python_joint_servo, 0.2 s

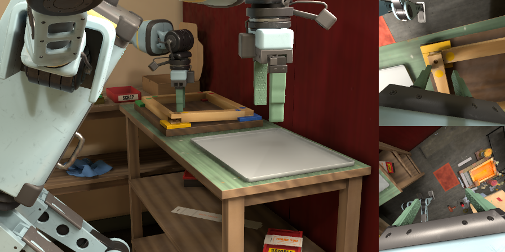R joints 16 117 26 109 117 -88 28, 436 -419 258, 0 0 -100, 0 -100 0, 110. L joints 111 93 -83 139 -94 86 37, 327 388 85, 0 0 -100, 14 99 0, 50. Torso joints 316. Base. Camera 271 -1186 428, 5 97 -25, 100 -6 -2
right.servo_j([0.281, 2.047, 0.451, 1.900, 2.038, -1.531, 0.497])
right.gripper.move(0.110)
left.servo_j([1.935, 1.629, -1.452, 2.421, -1.636, 1.497, 0.652])
left.gripper.move(0.050)
torso.move(0.316)
base.move(0.000, 0.000, 0.000)

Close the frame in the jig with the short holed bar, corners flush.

left.servo_j([1.922, 1.597, -1.435, 2.401, -1.637, 1.504, 0.904])
